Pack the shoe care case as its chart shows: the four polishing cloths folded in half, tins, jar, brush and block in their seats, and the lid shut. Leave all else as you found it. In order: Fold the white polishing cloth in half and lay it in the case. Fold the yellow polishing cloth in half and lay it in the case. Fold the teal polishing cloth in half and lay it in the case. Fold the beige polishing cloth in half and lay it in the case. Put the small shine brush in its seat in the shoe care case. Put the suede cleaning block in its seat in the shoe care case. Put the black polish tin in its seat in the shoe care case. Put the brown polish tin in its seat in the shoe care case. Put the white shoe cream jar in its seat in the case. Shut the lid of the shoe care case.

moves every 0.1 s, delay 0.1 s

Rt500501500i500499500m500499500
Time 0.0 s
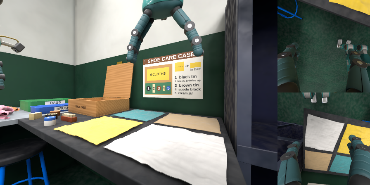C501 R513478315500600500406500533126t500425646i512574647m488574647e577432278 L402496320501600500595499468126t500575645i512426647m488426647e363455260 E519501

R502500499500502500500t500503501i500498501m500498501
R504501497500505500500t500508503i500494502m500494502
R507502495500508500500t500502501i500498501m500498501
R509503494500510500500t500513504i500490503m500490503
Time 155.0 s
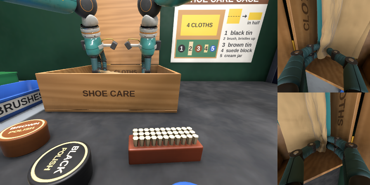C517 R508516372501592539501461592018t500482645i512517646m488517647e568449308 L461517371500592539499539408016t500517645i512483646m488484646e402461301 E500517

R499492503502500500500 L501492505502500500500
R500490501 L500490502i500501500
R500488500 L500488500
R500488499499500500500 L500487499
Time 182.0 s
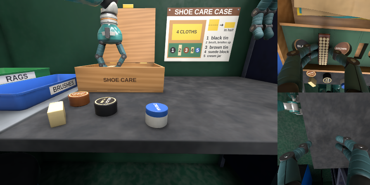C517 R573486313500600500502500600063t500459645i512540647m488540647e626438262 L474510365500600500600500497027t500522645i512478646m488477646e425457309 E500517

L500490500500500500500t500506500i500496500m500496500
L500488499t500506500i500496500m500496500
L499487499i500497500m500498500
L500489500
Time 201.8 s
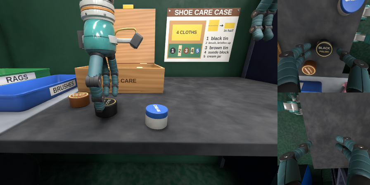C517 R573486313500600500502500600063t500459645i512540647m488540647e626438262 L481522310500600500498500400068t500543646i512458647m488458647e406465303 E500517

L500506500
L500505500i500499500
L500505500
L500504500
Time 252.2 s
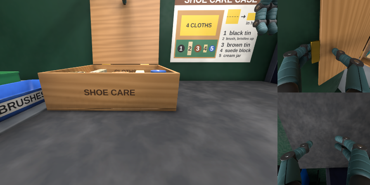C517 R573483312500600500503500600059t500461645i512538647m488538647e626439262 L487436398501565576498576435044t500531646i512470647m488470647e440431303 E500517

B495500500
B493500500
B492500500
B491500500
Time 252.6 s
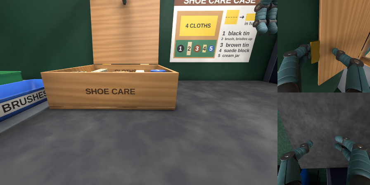C517 R573483312500600499503501600059t500461645i512538647m488538647e626439262 L487436398501565576498576435044t500531646i512470647m488470647e440431303 E500517

B490500500
B490500500
B490500500
B491500500
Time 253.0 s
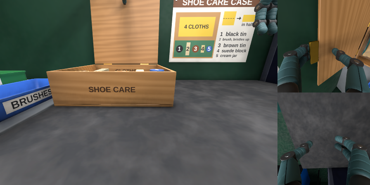C517 R573483312500600500503500600059t500461645i512538647m488538647e626439263 L487436398501565576498576435044t500531646i512470647m488470647e440431303 E500517

B491500500
B491500500
B492500500
B493500500
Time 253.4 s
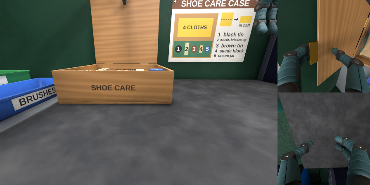C517 R573483312500600500503500600059t500461645i512538647m488538647e626439262 L487436398501565576498576435044t500531646i512470647m488470647e440431303 E500517

B495500500
B496500500
hold
hold
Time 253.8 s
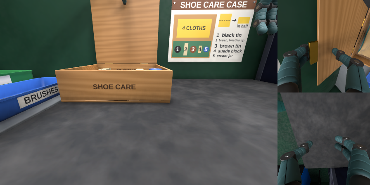C517 R573483312500600500503500600059t500461645i512538647m488538647e626439263 L487436398501565576498576435044t500531646i512470647m488470647e440431303 E500517

B499500500
B497500500
B496500500
B494500500
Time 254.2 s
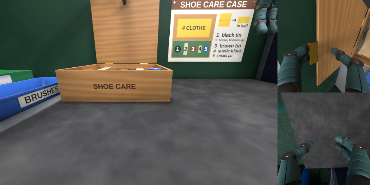C517 R573483312500600499503501600059t500461645i512538647m488538647e626439262 L487437398501565576498576435044t500531646i512470647m488470647e440431303 E500517

B493500500
B492500500
B491500500
B490500500
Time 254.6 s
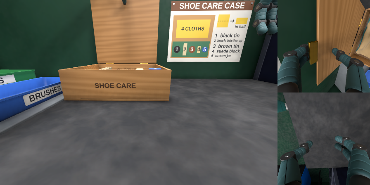C517 R573483312500600500503500600059t500461645i512538647m488538647e626439263 L487436398501565576498576435044t500531646i512470647m488470647e440431303 E500517

B490500500
B490500500
B490500500
B491500500
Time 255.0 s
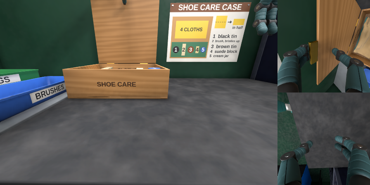C517 R573483312500600500503500600059t500461645i512538647m488538647e626439263 L487436398501565576498576435044t500531646i512470647m488470647e440431303 E500517

B492500500
B493500500
B494500500
B495500500
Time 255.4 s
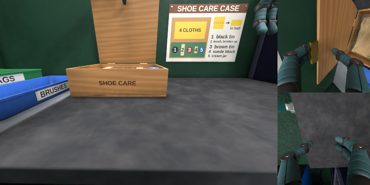C517 R573483312500600500503500600059t500461645i512538647m488538647e626439263 L487436398501565576498576435044t500531646i512470647m488470647e440431303 E500517

B496500500
hold
B499500500
B497500500
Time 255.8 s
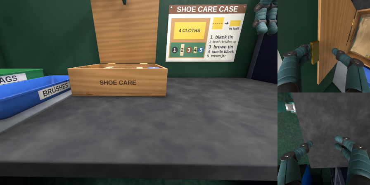C517 R573483312500600500503500600059t500461645i512538647m488538647e626439263 L487436398501564576498576436044t500531646i512470647m488470647e440431303 E500517

B495500500
B495500500
hold
hold
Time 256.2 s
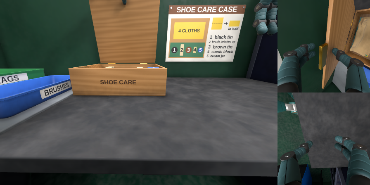C517 R573483312500600500503500600059t500461645i512538647m488538647e626439263 L487436398501564576498576436044t500531646i512470647m488470647e440431303 E500517

hold
hold
hold
L499500496t500499500i500501500m500501500
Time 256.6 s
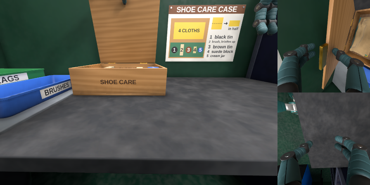C517 R573483312500600500503500600059t500461645i512538647m488538647e626439263 L487436398501565576498576435044t500531646i512470647m488470647e440431303 E500517

L499500492t500497500i500503500m500502500
L498500489t500496499m500503499
L498501486t500493498i500505499m500505499
L498501484t500491498i500506499m500507499
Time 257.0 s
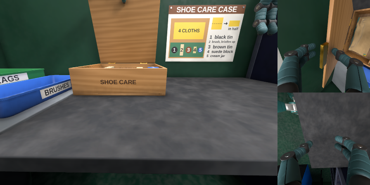C517 R573483312500600500503500600059t500461645i512538647m488538647e626439263 L486436395501564576498576436040t500529645i512472647m488472646e437431303 E500517

L499501482500500499500t500496499i500503499m500504499
L500502482t500498500i500502500m500502500
L500504482500500500500t500497500i500503500m500503500
L500505483t500497500m500502500
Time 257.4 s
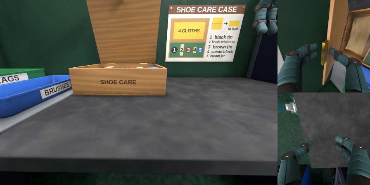C517 R573483312500600500503500600059t500461645i512538647m488538647e626439263 L485437387501564577499577436030t500523644i512476646m488477645e429431302 E500517

L500505483
L500505483t500497500i500502500m500502500
L500506483i500502500m500503500
L500507483t500497500i500502500
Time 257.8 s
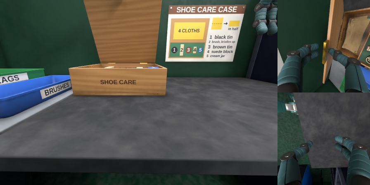C517 R573483312500600500503500600059t500461645i512538647m488538647e626439263 L485439380501564577499577436025t500521644i512479646m488479645e424432301 E500517

L500508483t500497500i500503500m500503500
L500509484t500495499i500503500m500503500
L500509485t500494498i500505499m500505499
L500510485t500503501i500498501m500497501
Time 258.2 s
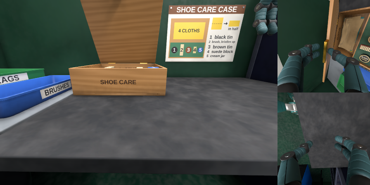C517 R573483312500600500503500600059t500461645i512538647m488538647e626439263 L485443372501564577499577436019t500518644i512482646m488482645e419433301 E500517

L501511485t500506502m500496501
L501511486
L500511487t500504501
L500512487
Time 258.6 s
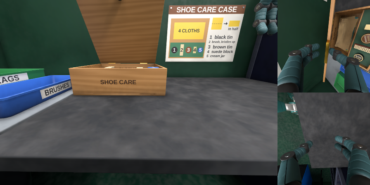C517 R573483312500600500503500600059t500461645i512538647m488538647e626439263 L485448365501564577499577436025t500522646i512481646m488481646e416434300 E500517

L500513488t500500501
L500514488t500498500
L500514488
L500514489t500497499
